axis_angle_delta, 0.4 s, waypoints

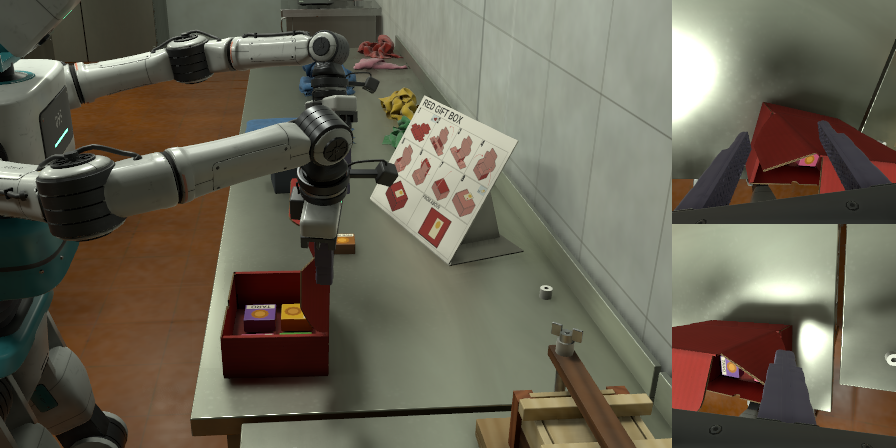R 562 -265 221, 3 34 -94, -22 -91 -34, 0. L 609 62 235, -3 -34 -94, 36 -88 31, 82. Base. Camera 463 -1291 750, 10 91 -40, 99 -12 -1

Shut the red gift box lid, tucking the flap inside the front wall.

right position: 0.0 2.1 0.0
left position: -0.6 -3.4 0.0; rotation: -0.35 -0.89 0.27 0.1
base: 0.0 0.0 0.0
